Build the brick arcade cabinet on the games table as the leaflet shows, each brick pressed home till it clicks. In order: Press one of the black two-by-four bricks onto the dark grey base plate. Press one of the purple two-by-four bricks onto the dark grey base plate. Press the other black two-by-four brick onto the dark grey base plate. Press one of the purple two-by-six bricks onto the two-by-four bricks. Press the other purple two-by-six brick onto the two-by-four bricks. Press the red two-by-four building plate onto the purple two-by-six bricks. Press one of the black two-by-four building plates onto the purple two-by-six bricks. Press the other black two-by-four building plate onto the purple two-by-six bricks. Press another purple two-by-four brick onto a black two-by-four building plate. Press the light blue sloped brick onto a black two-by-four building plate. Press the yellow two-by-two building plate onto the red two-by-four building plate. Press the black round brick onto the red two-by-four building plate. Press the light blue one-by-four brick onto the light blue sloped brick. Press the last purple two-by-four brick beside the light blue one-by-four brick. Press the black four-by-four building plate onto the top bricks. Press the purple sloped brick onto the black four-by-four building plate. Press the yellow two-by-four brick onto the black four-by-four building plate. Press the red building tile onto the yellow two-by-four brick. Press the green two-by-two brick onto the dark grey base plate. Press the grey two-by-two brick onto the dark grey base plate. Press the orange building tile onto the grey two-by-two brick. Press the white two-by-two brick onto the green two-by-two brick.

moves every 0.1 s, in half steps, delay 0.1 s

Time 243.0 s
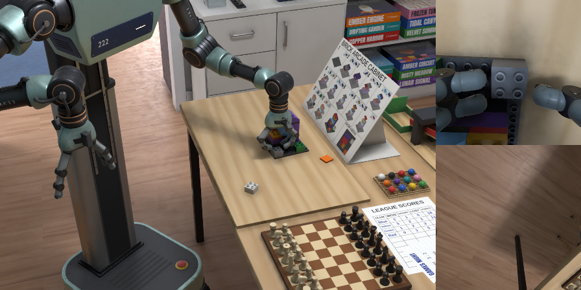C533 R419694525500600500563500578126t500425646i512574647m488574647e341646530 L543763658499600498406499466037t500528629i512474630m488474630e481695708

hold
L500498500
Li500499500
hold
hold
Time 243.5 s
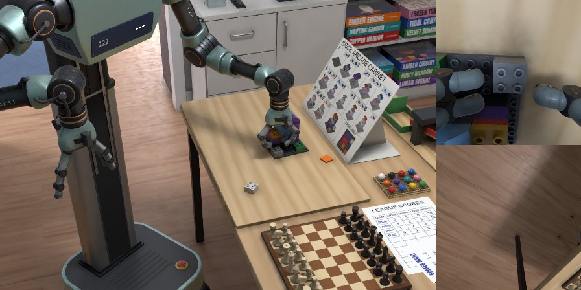C533 R419694525500600500563500578126t500425646i512574647m488574647e341646530 L543762658499600498406498466039t500529629i512473631m488473630e481695708

L507498489500498500500t500498500i500501500m500501500
L517498476500496500500t500495499i500504499m500503499
L532500459500492500500t500498500i500501500m500501500
L546500448502490499500t500495499i500504499m500504499
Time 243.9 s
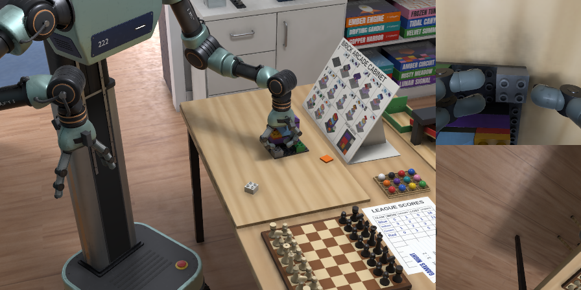C533 R419694525500600500563500578126t500425646i512574647m488574647e341646530 L547762653499600498407498463034t500525629i512475630m488474630e484696701

L566500445502488499500t500501500i500501500m500501500
L584500451502486499500t500497499i500504499m500503499
L597498474499484498500t500502501i500499501m500499501
L602498500500484497500
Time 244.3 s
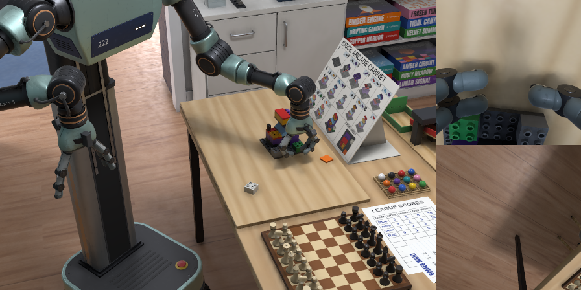C533 R419694525500600500563500578126t500425646i512574647m488574647e341646530 L563762643499600499411499454030t500524629i512477630m488476630e497692685

L596498523500486497500
L577498533500488497500i500499500
L559498535499490498500
L537498524500492500500
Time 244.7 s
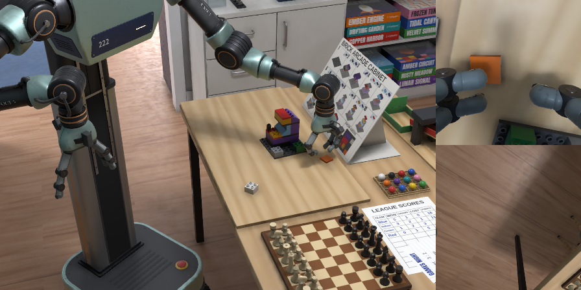C533 R420694525500600500563500578126t500425646i512574647m488574647e341646530 L580762649500600499416499446033t500526630i512475631m488475631e510683680

L520498515
hold
hold
hold
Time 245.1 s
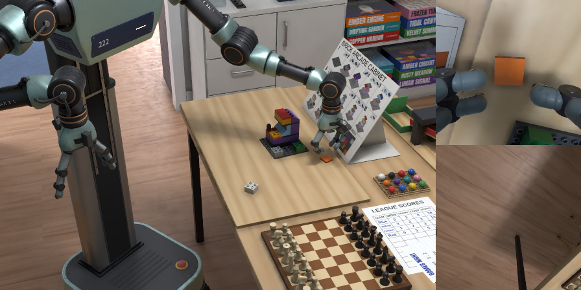C533 R419694525500600500563500578126t500425646i512574647m488574647e341646530 L583762650500600500417500445033t500526630i512475631m488475631e513681679

hold
L497514502
L498528501
L498532501
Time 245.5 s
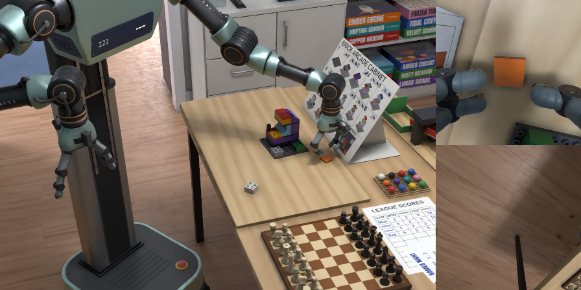C533 R419694525500600500563500578126t500425646i512574647m488574647e341646530 L583766651500600500417500445033t500526630i512475631m488475631e513680678

L500526500
L498520501
L498514501
hold
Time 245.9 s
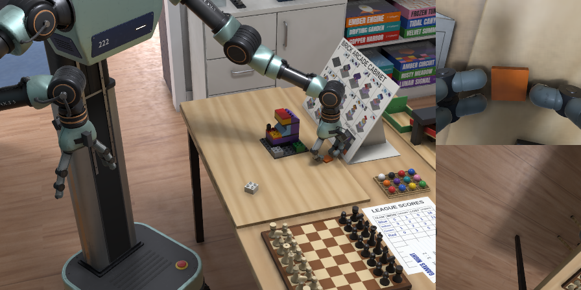C533 R420694525500600500563500578126t500425646i512574647m488574647e341646530 L583771651500600500417500444033t500526630i512475631m488475631e515678675

hold
hold
hold
L498500501502500499500t500494500i500505500m500505500
L498502501
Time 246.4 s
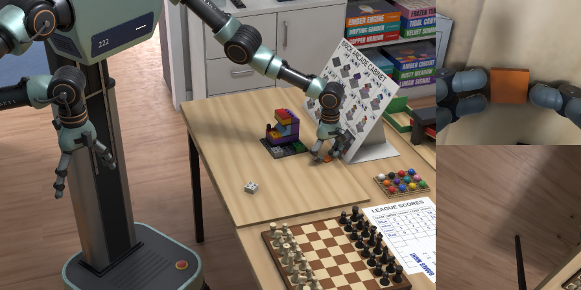C533 R419694525500600500563500578126t500425646i512574647m488574647e341646530 L583771651500600500417500445032t500525630i512476631m488476631e515678674

Li500505500m500505500
L498500501t500501500i500505500m500505500
Lt500501499i500501499m500501499
Lt500499498i500501499m500501499
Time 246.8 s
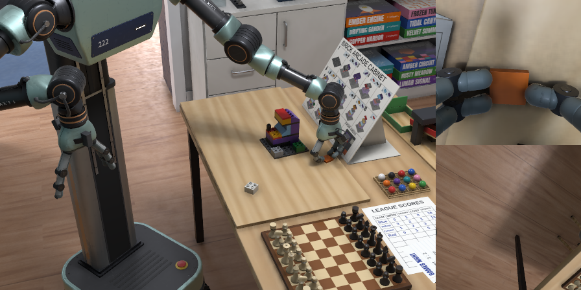C533 R419694525500600500563500578126t500425646i512574647m488574647e341646530 L583771651501600501417501445026t500523630i512480631m488480631e516677674

hold
Lt500497499i500502500m500502500
L496492501
L496484501
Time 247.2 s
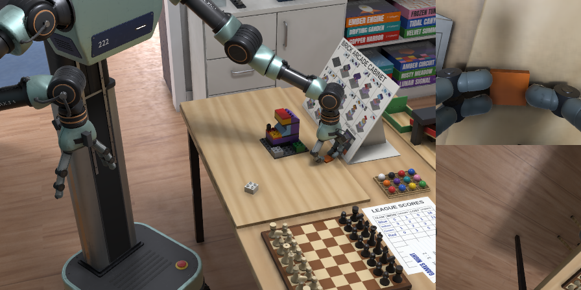C533 R419694525500600500563500578126t500425646i512574647m488574647e341646530 L583771650500600500417501445025t500522629i512480631m488480631e515678674

L500478503m500503499
L500474503
L494470499
L489468496
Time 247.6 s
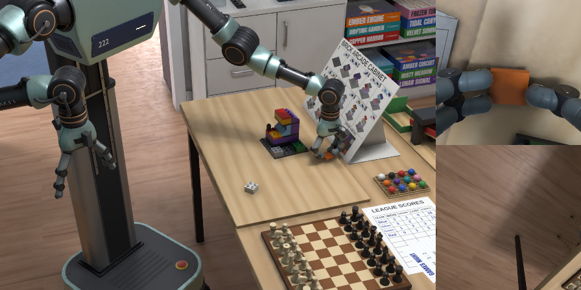C533 R419694525500600500563500578126t500425646i512574647m488574647e341646530 L583766650500600500417501445025t500522629i512480631m488480631e513681678

L476466486500504500500
L460468478500506500500
L438472470500510500500
L421478471500512500500
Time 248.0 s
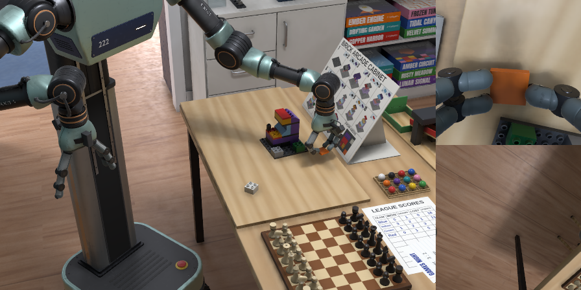C533 R419694525500600500563500578126t500425646i512574647m488574647e341646530 L575760646501600501415501448025t500522629i512480631m488480631e505687682

L407486483500514500500
L406494504500516500500
L406500527500516500500
L414502546500514500500
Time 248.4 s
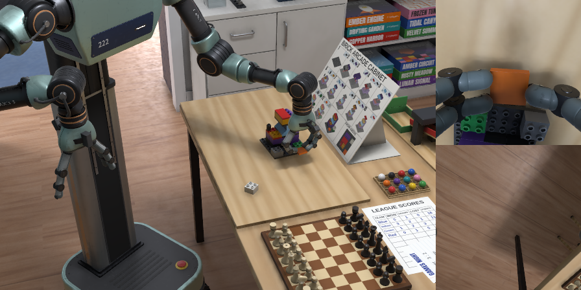C533 R419694525500600500563500578126t500425646i512574647m488574647e341646530 L555758646502600501409502458025t500522629i512480631m488480631e489695691

L433504554500512500500
L450506553500512500500
L467510545500508500500
L478512530500504500500
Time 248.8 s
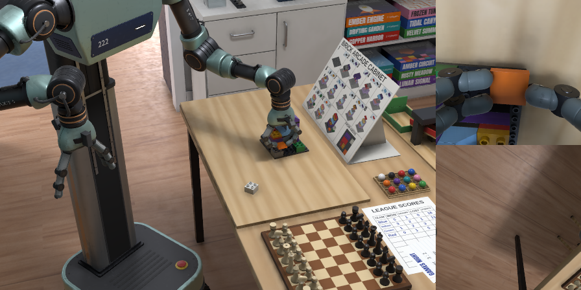C533 R419694525500600500563500578126t500425646i512574647m488574647e341646530 L544760656503600501406503465025t500522629i512480631m488480631e480696705

L490508516
L495502507
hold
hold
L500506503
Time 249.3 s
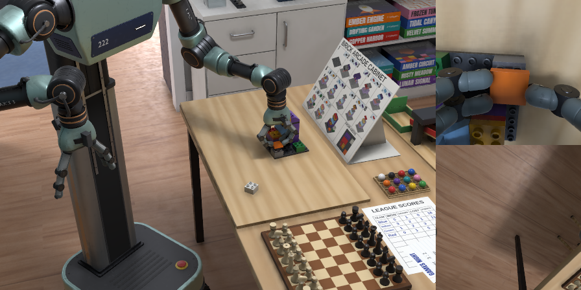C533 R419694525500600500563500578126t500425646i512574647m488574647e341646530 L543761658503600501406503466025t500522629i512480631m488480631e479696707

L500510503498500501500
L500510503
L500508503
L500508500
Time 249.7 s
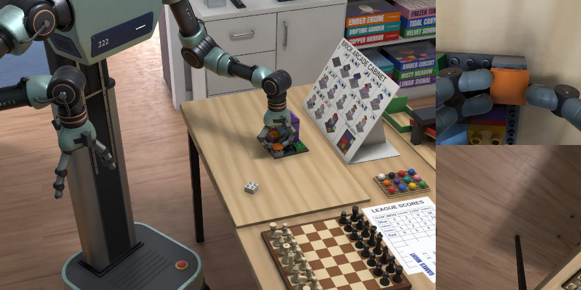C533 R419694525500600500563500578126t500425646i512574647m488574647e341646530 L543763658502600500406502466025t500522629i512480631m488480631e479696707

L498508501
hold
L498504501
L498504501
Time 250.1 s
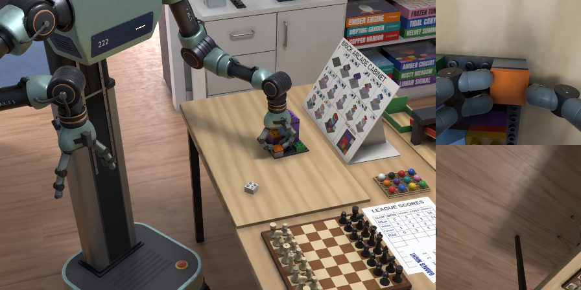C533 R419694525500600500563500578126t500425646i512574647m488574647e341646530 L543764658502600500406502466025t500522629i512480631m488480631e479696707

L498504501
Lt500498500i500503499
hold
hold
L498502501
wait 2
Lt500499500i500501499m500501499
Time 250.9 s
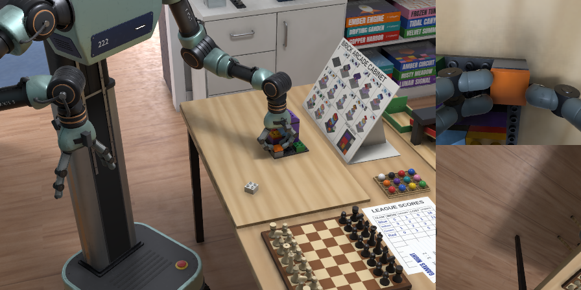C533 R419694525500600500563500578126t500425646i512574647m488574647e341646530 L543764658502600500406502466026t500523629i512480630m488480630e479696706

Lt500500499i500501500m500501500
Lt500502500i500498500m500498500
Lt500503500i500497500m500497500
Lt500503500i500496500m500496500
Lt500502500
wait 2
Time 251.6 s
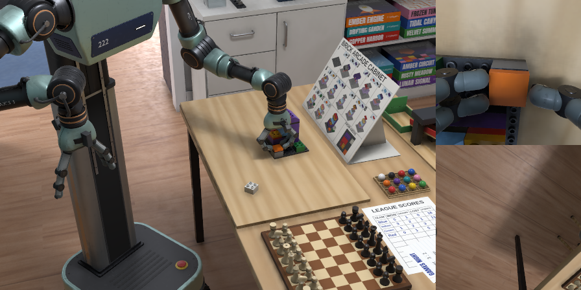C533 R419694525500600500563500578126t500425646i512574647m488574647e341646530 L543765658502600500406502466032t500526629i512476630m488476630e479696706

L500494503
L500488503
L500486503
L498490501501500504500
L498494501499500506500
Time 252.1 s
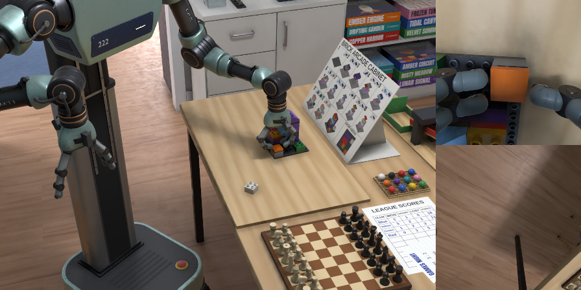C533 R419694525500600500563500578126t500425646i512574647m488574647e341646530 L543763658502600500406502466033t500526629i512476630m488476630e480696707

hold
hold
hold
Lt500490500i500508500m500508500
Lt500488500i500512500m500512500
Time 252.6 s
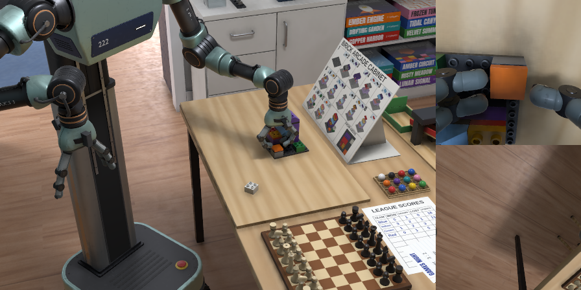C533 R419694525500600500563500578126t500425646i512574647m488574647e341646530 L542762658500600500406500466032t500525629i512476630m488476630e480695707

Lt500494500i500505500m500505500
Lt500498499i500501499m500501499
Lt500502500i500503500m500503500
Lt500499500i500505500m500505500
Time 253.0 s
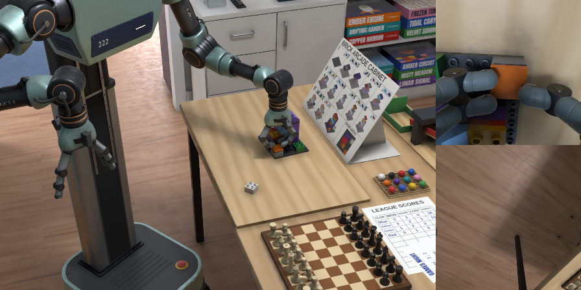C533 R419694525500600500563500578126t500425646i512574647m488574647e341646530 L542762658500600500406500466016t500517629i512484630m488484630e480695707

Lt500497501
Lt500499500i500501500m500501500
Lt500494497i500504498m500504498
Lt500498500i500501500m500501500
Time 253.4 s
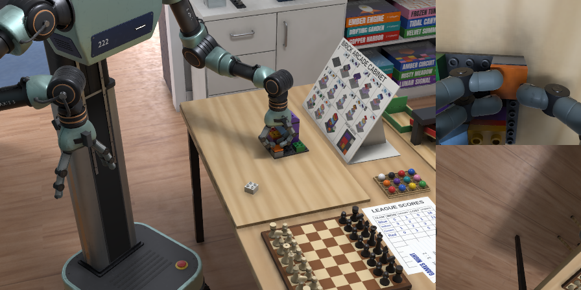C533 R419694525500600500563500578126t500425646i512574647m488574647e341646530 L542762658500600500406500466009t500515629i512488630m488488630e480695707

L500504500t500498499i500503499m500503499
L498514501t500501502i500499501m500499501
L498518501
L498516501
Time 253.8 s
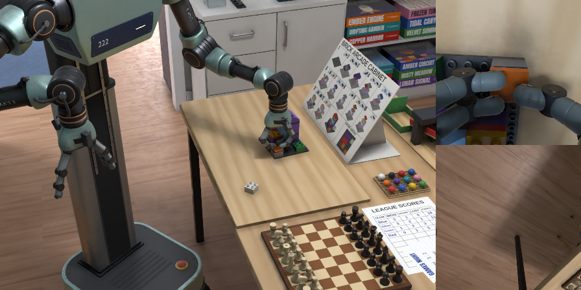C533 R419694525500600500563500578126t500425646i512574647m488574647e341646530 L543764658500600500406500466006t500513628i512490630m488490629e480696706

L498518501i500498501m500498501
L498518501m500498502
Lt500501502i500497502m500497502
L500520503t500501503i500497503m500497503
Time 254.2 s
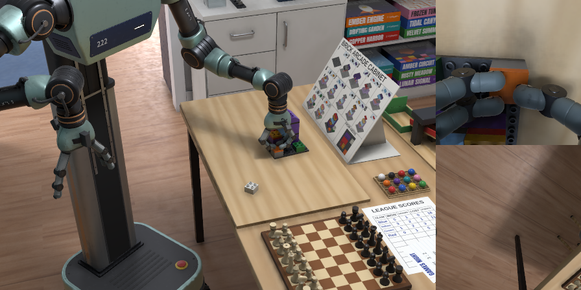C533 R419694525500600500563500578126t500425646i512574647m488574647e341646530 L542765658500600500406500466006t500512628i512489629m488489629e480696706

L500514503
L500502503501500502500m500497504
L500492503t500502504i500497504
L500482503i500497503m500497503
L498480501t500501501
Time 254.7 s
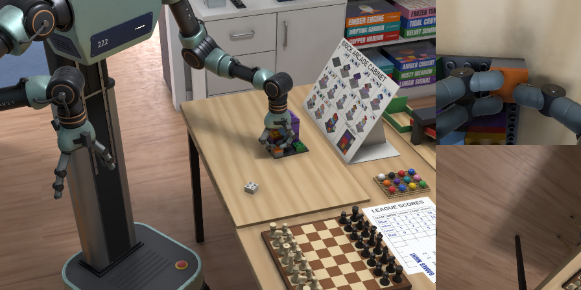C533 R419694525500600500563500578126t500425646i512574647m488574647e341646530 L543764658500600501406500466009t500513631i512487632m488487632e480696706

Lt500500499i500501499m500501499
L497494502t500499498i500502498
Lm500502498
Lm500501499
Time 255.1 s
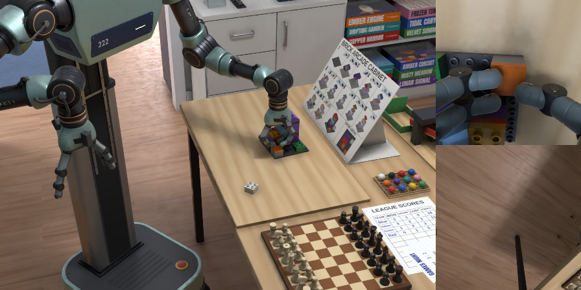C533 R419694525500600500563500578126t500425646i512574647m488574647e341646530 L542761658500600500406500466009t500513630i512487631m488487632e481695707

L499496496500504500500t500508500i500492500m500492500
L494490487500512500500t500516501i500484500m500484500
L487482474498522501500t500516502i500484500m500484500
L481478467498528501500t500511501
